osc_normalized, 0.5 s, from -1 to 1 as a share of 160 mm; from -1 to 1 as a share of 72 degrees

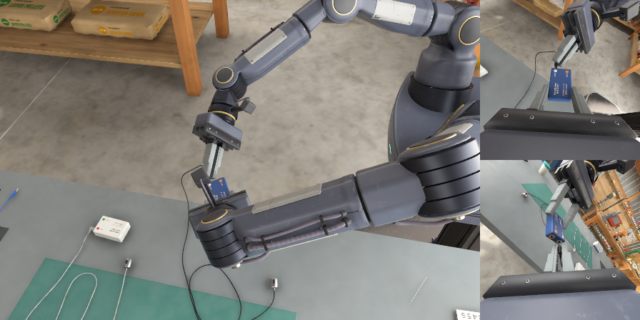R 583 306 109, 0 92 -38, 55 32 77, 7. L 535 379 114, 29 -72 -63, -86 -49 16, 44. Camera 342 827 783, 20 -63 -75, -97 -24 -6

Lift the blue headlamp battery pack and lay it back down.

[-0.040, 0.061, -0.004, 0.000, 0.000, 0.000, 0.99, 0.000, 0.000, 0.000, 0.000, 0.000, 0.000, 0.37]
